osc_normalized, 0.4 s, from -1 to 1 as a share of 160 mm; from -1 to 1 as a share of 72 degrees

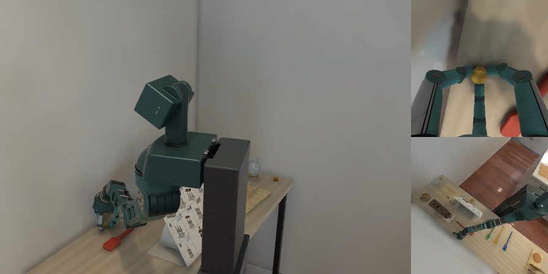R 494 -489 19, 11 -14 -98, -88 45 -16, 27, tips 0 -21 153, 20 11 153, -19 11 153. Base. Camera -299 1115 1094, 20 -91 -35, -97 -23 3

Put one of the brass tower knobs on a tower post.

[0.000, 0.000, 0.000, 0.000, 0.000, 0.000, 0.90, 0.000, 0.039, -0.015, -0.046, -0.025, -0.020, 0.045, -0.026, -0.021, 0.000, 0.000, 0.000]
